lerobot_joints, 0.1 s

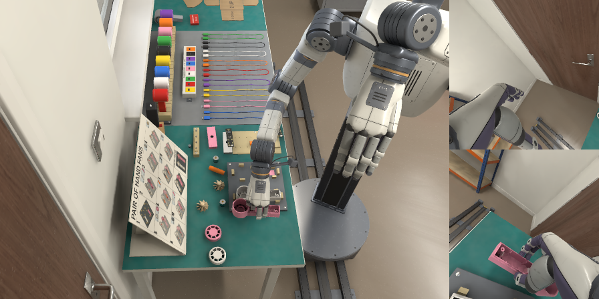R joints -14 18 -2 109 26 -57 -15, 424 -242 89, 1 0 -100, 94 35 1, 30, tips 15 24 124, 23 68 125, 6 69 125, -10 42 57, -21 41 51. L joints 127 -3 -83 49 -95 95 -128, 598 -68 757, 0 0 -100, -100 0 0, 96, tips 15 12 123, 21 -106 124, 4 -106 125, -13 -107 122, -28 -104 102. Torso joints 860. Base. Camera 1110 -102 1342, -55 -23 -80, -41 91 2
{"right_j1.pos": -14.0, "right_j2.pos": 18.3, "right_j3.pos": -2.3, "right_j4.pos": 109.2, "right_j5.pos": 25.8, "right_j6.pos": -57.2, "right_j7.pos": -14.7, "right_grip.pos": 31, "right_thumb_x.pos": 14.6, "right_thumb_y.pos": 23.8, "right_thumb_z.pos": 124.3, "right_index_x.pos": 23.4, "right_index_y.pos": 68.2, "right_index_z.pos": 125.3, "right_middle_x.pos": 6.3, "right_middle_y.pos": 68.8, "right_middle_z.pos": 124.8, "right_ring_x.pos": -10.1, "right_ring_y.pos": 41.6, "right_ring_z.pos": 56.6, "right_little_x.pos": -21.3, "right_little_y.pos": 40.7, "right_little_z.pos": 51.1, "left_j1.pos": 126.5, "left_j2.pos": -3.1, "left_j3.pos": -82.8, "left_j4.pos": 49.4, "left_j5.pos": -95.0, "left_j6.pos": 95.1, "left_j7.pos": -127.8, "left_grip.pos": 100, "left_thumb_x.pos": 15.0, "left_thumb_y.pos": 12.0, "left_thumb_z.pos": 123.1, "left_index_x.pos": 21.1, "left_index_y.pos": -105.7, "left_index_z.pos": 124.2, "left_middle_x.pos": 4.0, "left_middle_y.pos": -106.2, "left_middle_z.pos": 125.3, "left_ring_x.pos": -12.6, "left_ring_y.pos": -106.9, "left_ring_z.pos": 121.5, "left_little_x.pos": -28.2, "left_little_y.pos": -104.4, "left_little_z.pos": 102.2, "t1.pos": 860.4, "forward.pos": 0.0, "left.pos": 0.0, "turn_left.pos": 0.0}

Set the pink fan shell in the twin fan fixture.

{"right_j1.pos": -22.4, "right_j2.pos": 21.7, "right_j3.pos": 1.6, "right_j4.pos": 116.3, "right_j5.pos": 31.0, "right_j6.pos": -57.0, "right_j7.pos": -17.0, "right_grip.pos": 15, "right_thumb_x.pos": 16.2, "right_thumb_y.pos": 44.8, "right_thumb_z.pos": 119.0, "right_index_x.pos": 22.4, "right_index_y.pos": 56.7, "right_index_z.pos": 122.3, "right_middle_x.pos": 5.9, "right_middle_y.pos": 59.3, "right_middle_z.pos": 121.7, "right_ring_x.pos": -10.5, "right_ring_y.pos": 42.0, "right_ring_z.pos": 56.2, "right_little_x.pos": -20.9, "right_little_y.pos": 40.8, "right_little_z.pos": 50.9, "left_j1.pos": 126.5, "left_j2.pos": -3.1, "left_j3.pos": -82.8, "left_j4.pos": 49.4, "left_j5.pos": -95.1, "left_j6.pos": 95.1, "left_j7.pos": -127.7, "left_grip.pos": 100, "left_thumb_x.pos": 15.0, "left_thumb_y.pos": 12.0, "left_thumb_z.pos": 123.1, "left_index_x.pos": 21.1, "left_index_y.pos": -105.6, "left_index_z.pos": 124.2, "left_middle_x.pos": 4.0, "left_middle_y.pos": -106.2, "left_middle_z.pos": 125.3, "left_ring_x.pos": -12.6, "left_ring_y.pos": -106.9, "left_ring_z.pos": 121.5, "left_little_x.pos": -28.2, "left_little_y.pos": -104.4, "left_little_z.pos": 102.2, "t1.pos": 860.5, "forward.pos": -0.1, "left.pos": -0.1, "turn_left.pos": 0.0}
